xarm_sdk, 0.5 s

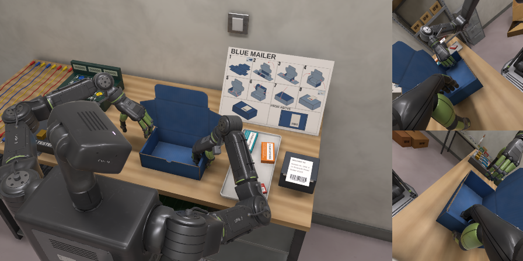R 492 -128 873, -2 -10 -99, 2 99 -10, 4, tips 16 42 121, 20 61 124, 5 61 124, -13 62 120, -27 65 109. L 507 147 958, -1 1 -100, 1 100 1, 76, tips 15 -1 124, 21 -92 125, 4 -92 125, -12 -93 121, -27 -90 109. Base. Camera -375 -406 1868, 70 25 -67, 31 -95 -3
right.set_servo_cartesian([492.3, -127.8, 873.1, -174.2, -0.9, 179.0])
right.set_gripper_position(36)
right.move_thumb(15.9, 41.7, 121.1)
right.move_index(20.2, 60.5, 124.3)
right.move_middle(4.8, 60.9, 124.0)
right.move_ring(-12.6, 62.3, 120.4)
right.move_little(-27.3, 64.7, 108.8)
left.set_servo_cartesian([506.5, 147.3, 958.5, 179.5, -0.4, 179.5])
left.set_gripper_position(670)
left.move_thumb(14.9, -1.5, 124.2)
left.move_index(21.1, -92.0, 125.4)
left.move_middle(3.8, -92.4, 124.9)
left.move_ring(-12.4, -92.7, 121.4)
left.move_little(-26.9, -90.2, 108.7)
base.move(0.0, 0.0, 0.0)

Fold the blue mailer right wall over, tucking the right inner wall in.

right.set_servo_cartesian([492.0, -131.3, 865.8, -173.3, -1.1, 178.7])
right.set_gripper_position(0)
right.move_thumb(18.8, 61.9, 111.7)
right.move_index(19.8, 46.7, 119.4)
right.move_middle(4.9, 52.9, 121.1)
right.move_ring(-12.4, 62.2, 120.2)
right.move_little(-27.4, 65.1, 108.8)
left.set_servo_cartesian([505.7, 146.6, 959.1, 179.5, -0.5, 179.5])
left.set_gripper_position(672)
left.move_thumb(14.6, -1.4, 124.2)
left.move_index(21.0, -91.7, 125.4)
left.move_middle(3.7, -92.1, 124.9)
left.move_ring(-12.4, -92.2, 121.3)
left.move_little(-27.8, -93.6, 107.0)
base.move(45.3, -28.6, -0.1)
